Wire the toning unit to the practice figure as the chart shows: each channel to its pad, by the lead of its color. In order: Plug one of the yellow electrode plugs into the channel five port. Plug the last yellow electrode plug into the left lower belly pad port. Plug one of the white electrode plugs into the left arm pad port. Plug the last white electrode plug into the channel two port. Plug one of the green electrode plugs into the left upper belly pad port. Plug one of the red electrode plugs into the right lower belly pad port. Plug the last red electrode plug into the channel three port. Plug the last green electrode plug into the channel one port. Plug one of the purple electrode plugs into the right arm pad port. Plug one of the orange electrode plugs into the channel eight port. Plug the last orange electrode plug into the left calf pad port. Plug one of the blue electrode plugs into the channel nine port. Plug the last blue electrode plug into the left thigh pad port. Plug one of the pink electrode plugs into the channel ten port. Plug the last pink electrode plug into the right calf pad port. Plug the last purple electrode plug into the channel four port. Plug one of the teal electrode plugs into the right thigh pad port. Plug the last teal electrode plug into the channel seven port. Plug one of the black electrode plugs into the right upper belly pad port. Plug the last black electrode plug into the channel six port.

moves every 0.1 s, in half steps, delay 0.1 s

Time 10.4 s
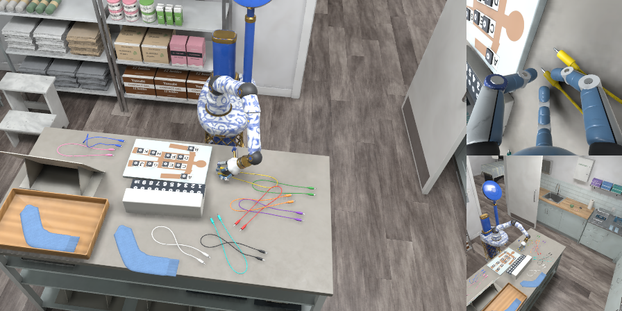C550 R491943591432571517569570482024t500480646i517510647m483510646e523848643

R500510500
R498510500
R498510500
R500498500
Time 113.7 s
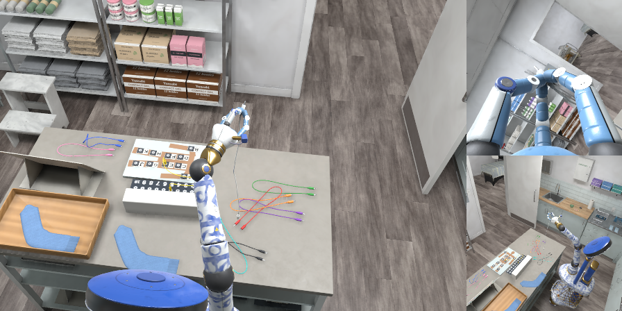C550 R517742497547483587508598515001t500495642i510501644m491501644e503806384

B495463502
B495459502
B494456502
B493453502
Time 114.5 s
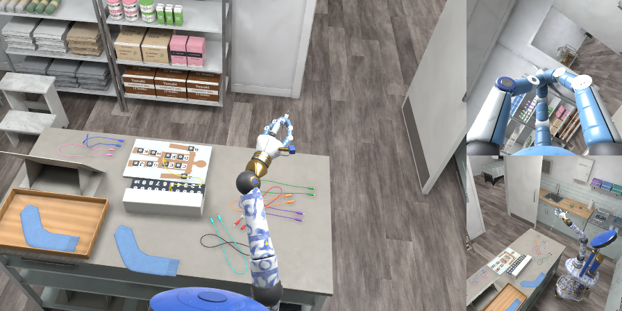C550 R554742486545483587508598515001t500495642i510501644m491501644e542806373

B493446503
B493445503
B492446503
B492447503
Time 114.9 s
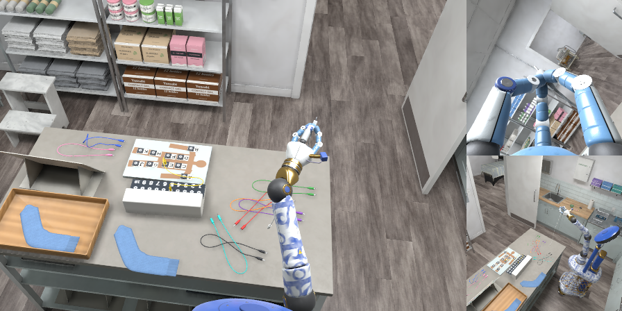C550 R577742480544483588508598516001t500495642i510501644m491501644e565806366

B493449502
B493452502
B494455503
B494458502
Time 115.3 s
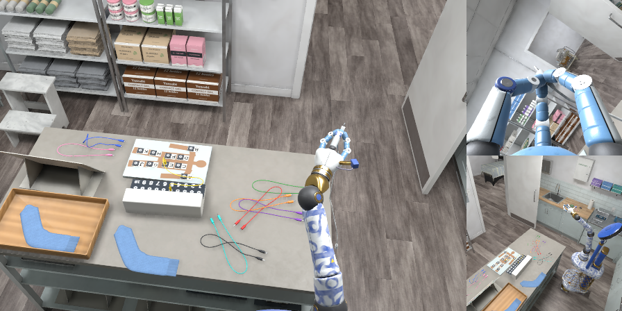C550 R597742475544483588508598516001t500495642i510501644m491501644e586806361

B494461502
B495465502
B496470502
B497475501
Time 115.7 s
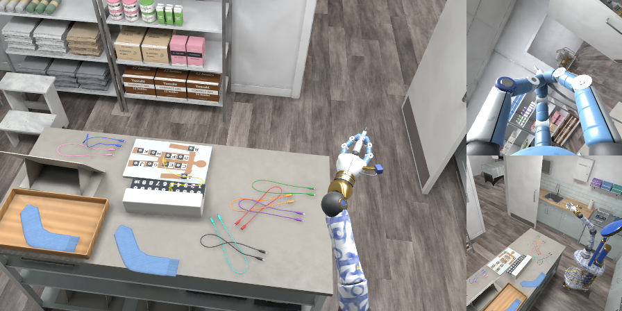C550 R612742471543483588508598516001t500495642i510501644m491501644e602806357

B497480501
B497485501
B499490500
B500495500
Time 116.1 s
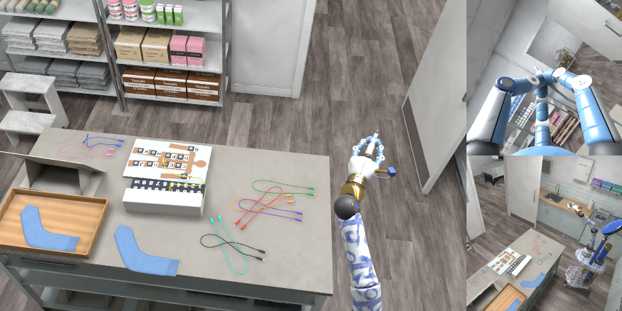C550 R618742469543482589508598516001t500495642i510501644m491501644e609806355

B500497503
B500494508
B500490514
B500485521
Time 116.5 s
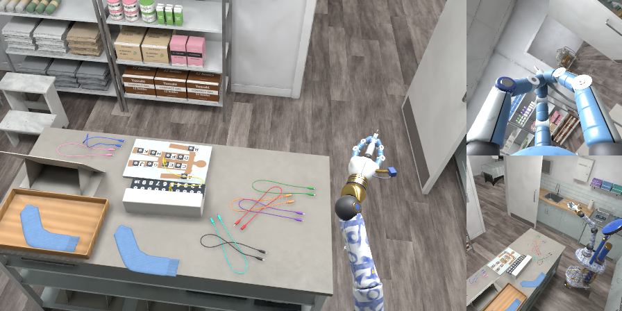C550 R618742469541483590507598516001t500495642i510501644m491501644e611806355

B500480527
B501475534
B501471540
B501467545
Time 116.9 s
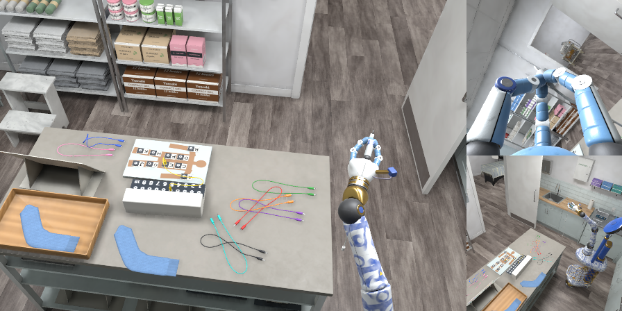C550 R614742469531483593506598517001t500495642i510501644m491501644e619806354

B502463550
B502459556
B502455561
B503452564
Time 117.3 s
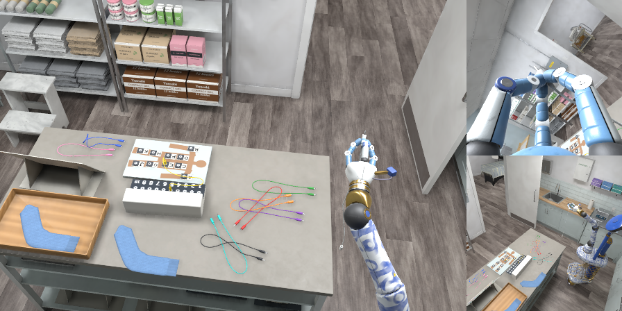C550 R608742467515483597503598517001t500495642i510501644m491501644e632806355

B504449568
B504447572
B504445575
B504443577
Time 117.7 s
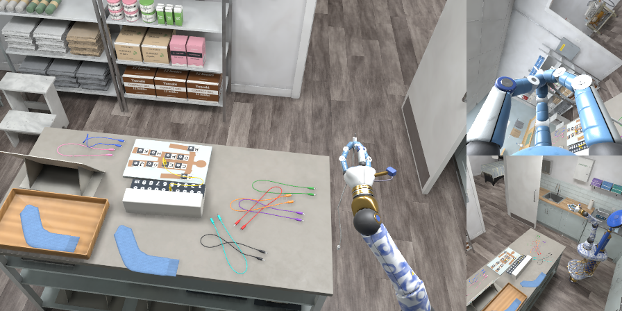C550 R601742463493482598499598517001t500495642i510501644m491501644e649806360

B504442579
B504441580
B504440582
B504440581
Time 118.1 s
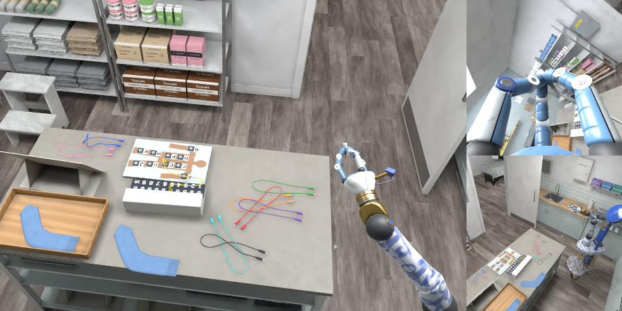C550 R594742457469482594494598517001t500495642i510501644m491501644e667806369

B505440581
B505441580
B504442579
B504443578
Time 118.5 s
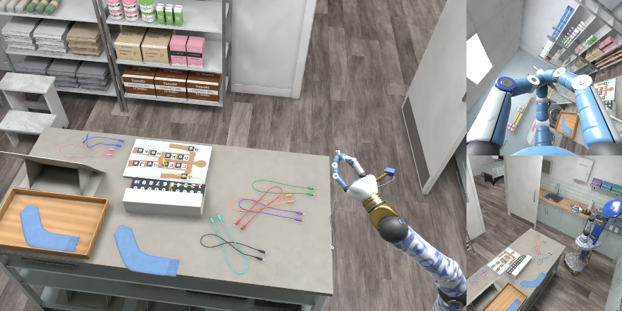C550 R589742450447483583491598515001t500495642i510501644m491501644e681806382

B504445575
B503447571
B503449568
B503452565
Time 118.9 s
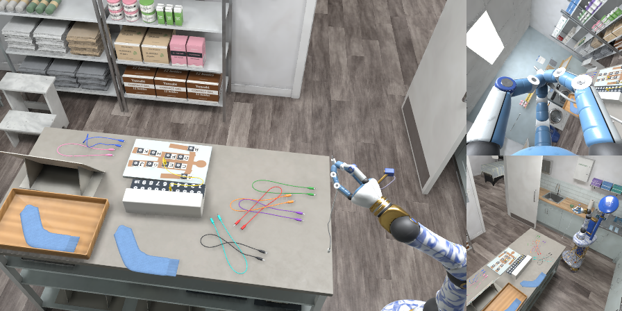C550 R587742442430482569487598512001t500495642i510501644m491501644e691806397

B502456560
B502459555
B502463551
B501466546
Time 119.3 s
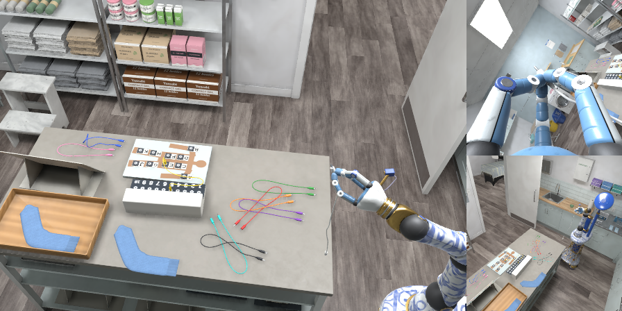C550 R585742436419483556486598510001t500495642i510501644m491501644e696806410

B501471539
B501475533
B501480527
B500485521
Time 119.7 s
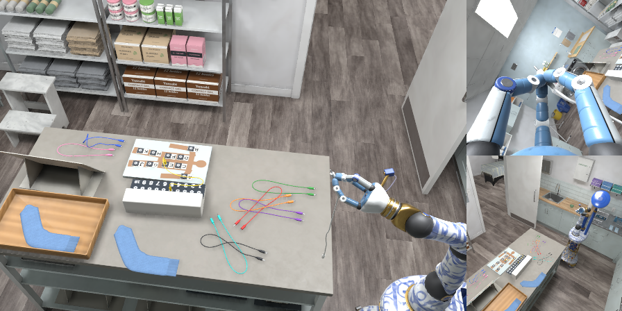C550 R585742432413483547485598508001t500495642i510501644m491501644e698806418

B500489515
B500494508
B500498502
B500497500
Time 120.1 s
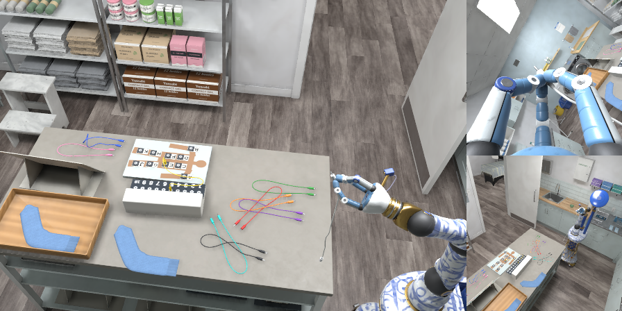C550 R585742431412483544484598508001t500495642i510501644m491501644e699806420

B500492500
B500488499
B500484499
B500480500
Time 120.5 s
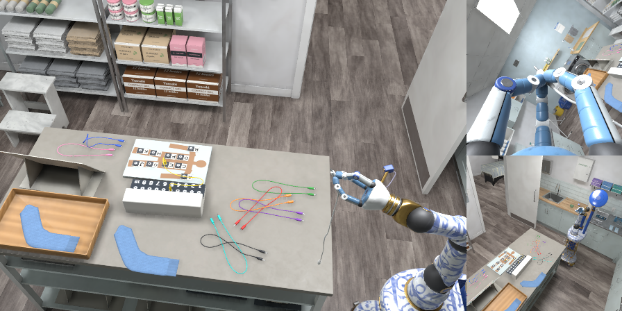C550 R586742436412483544484598508001t500495642i510501644m491501644e700806425

B500477500
B500473499
B500468499
B500464500
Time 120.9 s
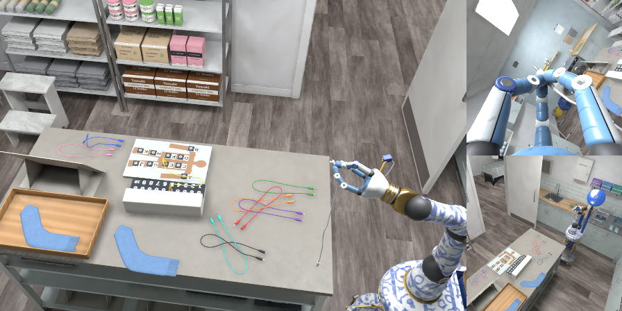C550 R587742448412483544484598508001t500495642i510501644m491501644e701806437

B500461500
B500458500
B500455500
B500453499
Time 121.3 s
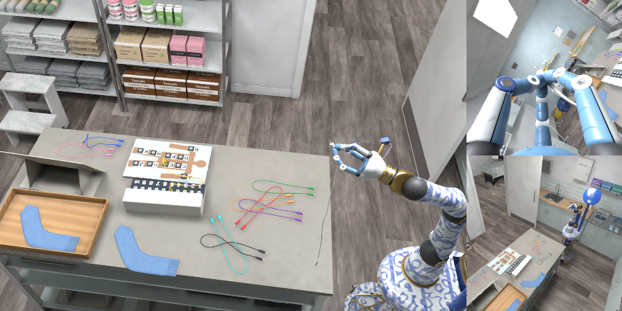C550 R589742467412483544484598508001t500495642i510501644m491501644e703806456

B500450499
B500447500
B500445500
B500443499
